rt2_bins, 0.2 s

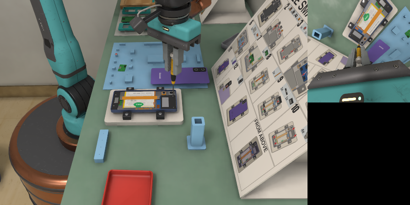R 500 -167 976, 1 0 -100, -93 36 -1, 15. Camera 679 -702 1364, -30 69 -66, 93 37 -3

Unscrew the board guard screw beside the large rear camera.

0 128 128 128 128 128 211 255
